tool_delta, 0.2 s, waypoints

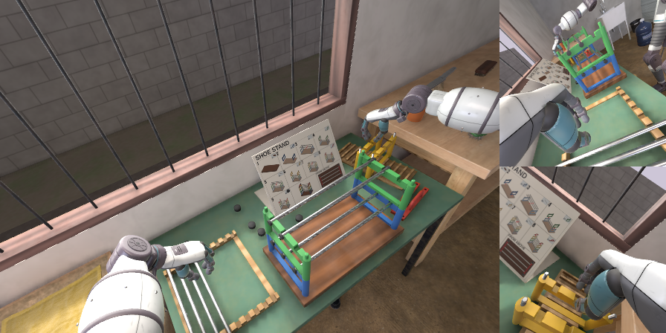R 461 764 958, -2 100 2, -67 -3 74, 18, tips 21 39 153, 33 77 155, 9 78 154. L -255 764 375, 4 100 3, -80 5 -60, 18, tips 21 -39 153, 34 -77 155, 9 -77 155. Base. Camera 918, -9 67 74, 99 13 0

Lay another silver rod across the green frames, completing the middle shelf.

R500500500500500500501t500499500i500500500m500500500 L498507554498501509499t500499500m500500500 B500500500
